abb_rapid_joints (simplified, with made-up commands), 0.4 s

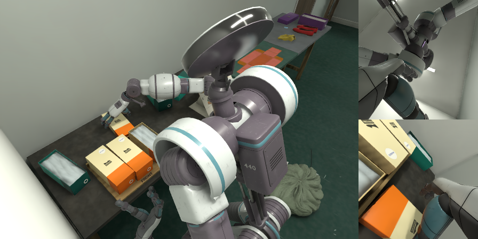R joints 79 30 -66 87 66 -51 -42, 804 1 82, 34 -5 -94, 13 99 -1, 119, tips 21 -20 149, 30 136 150, 6 137 151. L joints -25 14 11 123 4 101 -38, 215 306 305, 56 15 82, 60 61 -52, 119, tips 21 14 152, 30 -130 154, 6 -130 154. Torso joints 459. Base. Camera -184 508 1100, 49 -52 -70, -73 -69 0
T_ROB_R: MoveAbsJ [79.3,29.8,-66.1,86.5,66.3,-51.5,-42.2], v10, fine, tool0;
T_ROB_R: g_MoveTo 119.0;
T_ROB_R: Set_thumb [21.3,-19.9,148.7];
T_ROB_R: Set_index [30.0,136.0,149.9];
T_ROB_R: Set_middle [6.0,137.0,151.2];
T_ROB_L: MoveAbsJ [-24.9,14.1,11.3,122.7,4.0,101.0,-37.6], v10, fine, tool0;
T_ROB_L: g_MoveTo 119.0;
T_ROB_L: Set_thumb [21.4,13.6,151.9];
T_ROB_L: Set_index [29.9,-129.7,153.6];
T_ROB_L: Set_middle [5.8,-130.2,154.5];
Set_torso [458.6];
Set_base [0.0,0.0,0.0];

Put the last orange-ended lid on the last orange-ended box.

T_ROB_R: MoveAbsJ [78.4,29.6,-65.6,82.9,67.7,-49.2,-46.1], v80, fine, tool0;
T_ROB_R: Set_thumb [21.3,-19.7,148.7];
T_ROB_R: Set_index [30.0,136.2,149.9];
T_ROB_R: Set_middle [6.1,137.1,151.2];
T_ROB_L: MoveAbsJ [-24.9,14.1,11.3,122.6,4.0,101.0,-37.6], v10, fine, tool0;
T_ROB_L: Set_thumb [21.3,13.5,151.9];
T_ROB_L: Set_index [29.9,-129.5,153.6];
T_ROB_L: Set_middle [5.8,-130.1,154.5];
Set_base [0.1,0.0,0.0];
